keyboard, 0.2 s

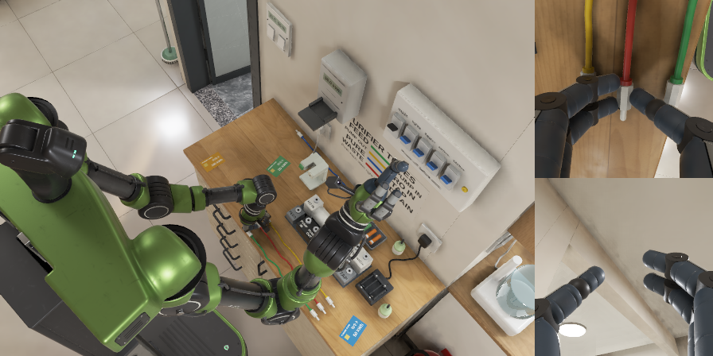R 198 715 392, 21 -97 -14, -51 1 -86, 34, tips 0 -26 145, 12 25 147, -12 25 147. L -55 1624 716, 16 98 11, -80 19 -56, 8, tips 0 13 144, 12 -12 146, -12 -11 146. Base. Camera 2511, -1 87 49, 100 1 0

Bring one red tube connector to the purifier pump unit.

R> d15 f20 w11 k2 q5 j5 x1 L> r12 i5 l7 x8
